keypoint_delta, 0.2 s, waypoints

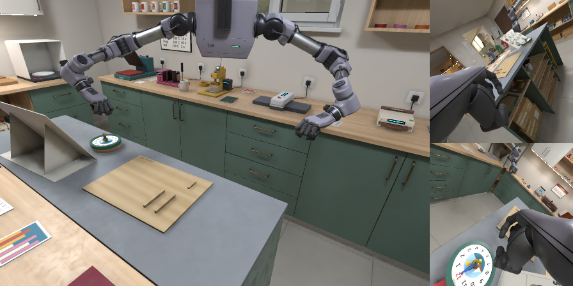R -510 405 1043, 4 100 -2, 94 -5 -33, 8, tips 15 30 108, 22 62 110, 5 44 74, -11 40 66, -27 38 60. L 377 430 886, -33 94 -9, 91 34 26, 10, tips 15 -29 108, 22 -64 109, 5 -44 74, -11 -40 66, -27 -38 59. Base. Camera 1453, 1 46 89, 100 -2 0

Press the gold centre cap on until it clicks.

R500495500496500501504500498t501500500i500500500m500500500r500500500l500500499 L500500500504501501496498499t500500500i500501500m500500500r500501500l500500500 B500500500
